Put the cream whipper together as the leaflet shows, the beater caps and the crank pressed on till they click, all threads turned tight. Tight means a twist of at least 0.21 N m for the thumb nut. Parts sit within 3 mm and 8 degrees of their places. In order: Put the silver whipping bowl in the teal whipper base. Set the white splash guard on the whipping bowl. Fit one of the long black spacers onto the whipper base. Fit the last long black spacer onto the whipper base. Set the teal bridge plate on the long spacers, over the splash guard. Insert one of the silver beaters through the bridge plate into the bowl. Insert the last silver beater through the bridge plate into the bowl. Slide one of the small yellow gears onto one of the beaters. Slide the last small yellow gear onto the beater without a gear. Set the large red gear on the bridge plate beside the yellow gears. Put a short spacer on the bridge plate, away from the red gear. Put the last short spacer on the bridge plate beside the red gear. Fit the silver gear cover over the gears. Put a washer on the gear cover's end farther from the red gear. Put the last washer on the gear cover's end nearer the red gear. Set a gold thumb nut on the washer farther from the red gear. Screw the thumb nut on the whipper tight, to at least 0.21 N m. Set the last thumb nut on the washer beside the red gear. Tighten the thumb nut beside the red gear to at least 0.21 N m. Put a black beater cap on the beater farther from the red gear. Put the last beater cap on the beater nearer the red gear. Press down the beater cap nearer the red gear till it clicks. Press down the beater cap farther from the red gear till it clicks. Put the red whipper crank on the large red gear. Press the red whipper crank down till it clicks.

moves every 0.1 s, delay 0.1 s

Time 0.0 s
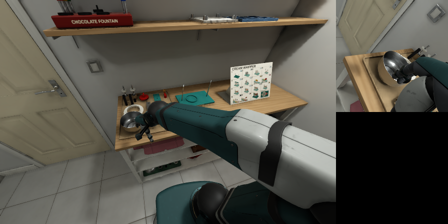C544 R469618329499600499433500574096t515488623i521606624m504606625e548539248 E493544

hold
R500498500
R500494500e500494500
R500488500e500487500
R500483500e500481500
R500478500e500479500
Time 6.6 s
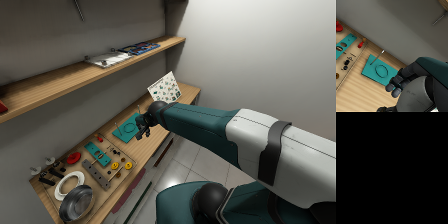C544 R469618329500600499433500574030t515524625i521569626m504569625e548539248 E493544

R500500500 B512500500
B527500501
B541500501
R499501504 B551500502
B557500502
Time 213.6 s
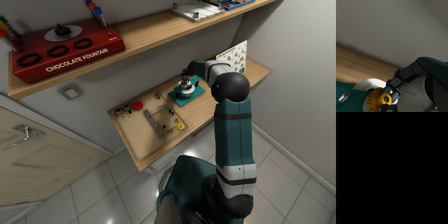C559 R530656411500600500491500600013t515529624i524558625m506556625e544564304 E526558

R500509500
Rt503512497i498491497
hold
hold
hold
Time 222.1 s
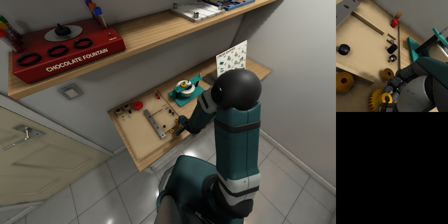C559 R522691333500600500477500597013t516531624i523561625m506557626e537552290 E526558

R502476510500501500500
R505474524500503500500
R507475537500504500500
R509476544500504500500
R510476546500504500500
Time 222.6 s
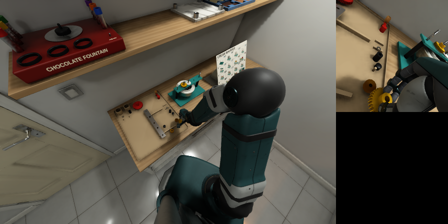C558 R524680343500600500480500598013t516532624i523562625m506557626e540545283 E526558

R511476546500504500500
R511476546500504500500
R511477546500504500500
R510477546501503500500
R510477546501503500500
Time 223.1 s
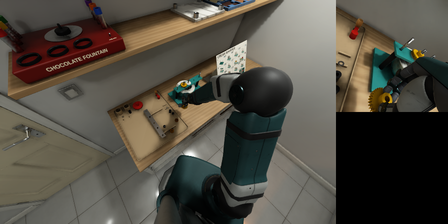C559 R529667367500600499488501599013t516532624i523562625m506557626e544546284 E526558

R511476546501503500500t499514496i499494498
R511477546500503500500
R511477546
R510477546501502500500
R510477544501502500500
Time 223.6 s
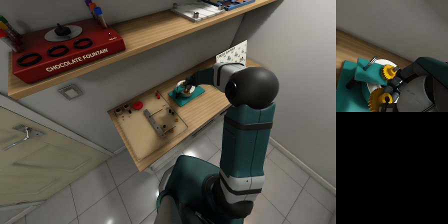C559 R534655392500600499493501600013t515531624i523561625m506557626e545552292 E526558

R510479541501502500500
R508482538501502500500
R507485533
R506493525
R504505516501501500500
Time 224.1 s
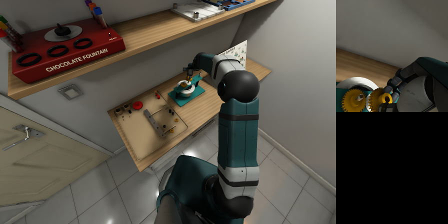C559 R538644413500600499496501600013t515531624i523561625m506557626e547562302 E526558

R503510509
hold
hold
R500499500
hold
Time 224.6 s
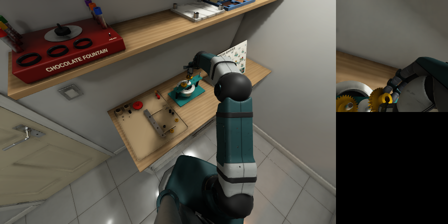C559 R540646418500600500497500600013t515531624i523561625m506557626e547567305 E526558

hold
R500501499
R500502499
R500504499
R500506499
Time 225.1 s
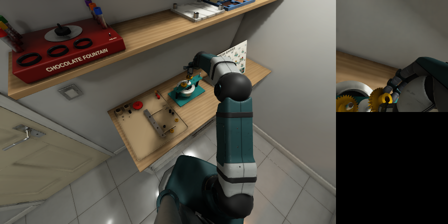C558 R540647418500600500497500600013t515531624i523561625m506557626e547567306 E526558

R500506500
R500505500
R501505500
R501505500
R500505500
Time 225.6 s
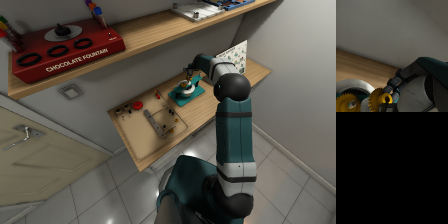C559 R540650418500600500497500600013t515531624i523561625m506557626e547568306 E526558

R500506499
R500505499
hold
hold
hold
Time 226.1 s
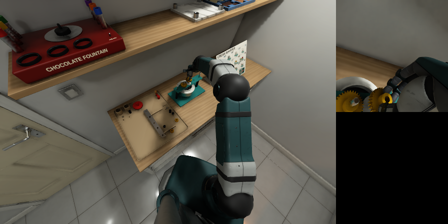C559 R540652418500600500497500600013t515531624i523561625m506557626e547568307 E526558

R500504500
R500509500
R500512499
R500512499
R500510499
R500509500
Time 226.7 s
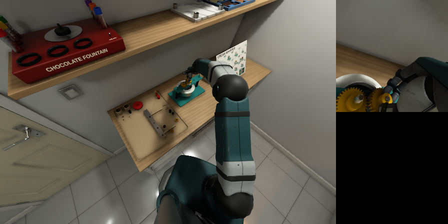C559 R540657418500600500497500600013t515531624i523561625m506557626e547570308 E526558

hold
Rt498515495m500490495
hold
hold
hold
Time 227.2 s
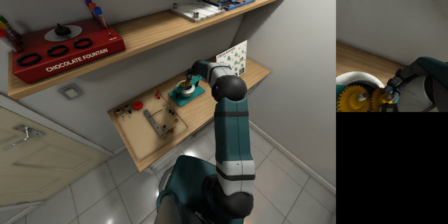C559 R540659418500600500497500600013t514531624i523561625m506557626e547571308 E526558

Rt500512497i500496499m500492497
Rt500504499i500499500m500497499
Rt500499500i500501500m500501500
Rt500497500i500504500m499503500
Rt500495500i500505500m500505500
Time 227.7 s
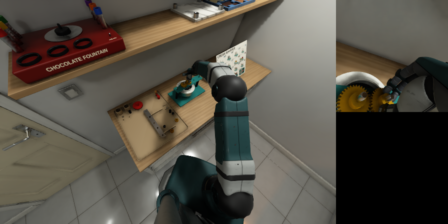C559 R540659418500600500497500600015t514530624i524561625m507558626e547571308 E526558

Rt501492500i500510501m500514499
Rt501495500i500506500m500511499
Rt501498500i500503500m500507499
Rm500501500
hold
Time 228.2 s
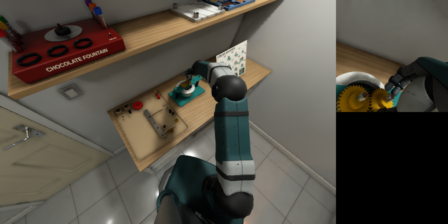C559 R540659418500600500497500600032t515523624i524570625m506571625e547571308 E526558

hold
Ri500501500
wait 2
R500483500t500497500i500503500m500503500
R498466499
R488460495500498500500
R475466490500495500500
R461484486500493500500
